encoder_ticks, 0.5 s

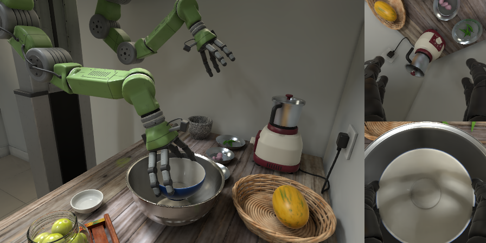R joints -4 -15 51 55 21 -75 111, 586 -159 120, 46 4 -89, 7 -100 0, 126, tips 19 -78 144, 18 79 143, -18 78 142, -18 -78 143. L joints 4 -25 66 90 142 115 92, 554 228 372, 61 4 -79, -56 73 -39, 126, tips 18 74 147, 18 -74 147, -18 -74 147, -18 74 147. Torso joints 826. Camera 816 -614 457, -41 84 -34, 89 45 4
1999,1880,2625,2675,2289,1193,3312,126,19,-78,144,18,79,143,-18,78,142,-18,-78,143,2090,1763,2800,3075,3664,3352,3098,126,18,74,147,18,-74,147,-18,-74,147,-18,74,147,826

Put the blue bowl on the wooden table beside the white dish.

1999,1838,2733,2721,2341,1050,3365,126,18,-61,148,18,49,151,-18,55,150,-18,-53,150,2090,1763,2800,3075,3664,3352,3098,126,18,74,147,18,-74,147,-18,-74,147,-18,74,147,826
